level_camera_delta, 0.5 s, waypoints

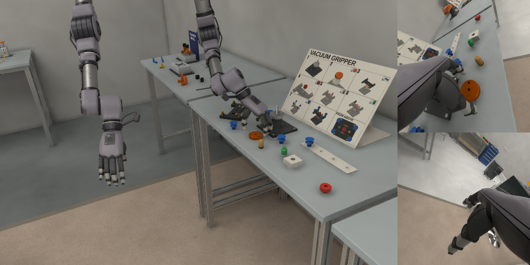R -307 597 919, 0 100 0, 6 0 -100, 96, tips 15 -12 123, 26 105 124, 5 106 125, -16 106 122, -40 102 103. L 177 609 1169, 0 100 0, -80 0 59, 80, tips 15 1 124, 25 -94 125, 5 -94 125, -11 -40 66, -27 -38 59. Base. Camera 640, -4 46 89, 100 8 0

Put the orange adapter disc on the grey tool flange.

R500500499t500500500 L500518500499500500464t500481500i498519500m500519500r500500500l500500499 B500500500
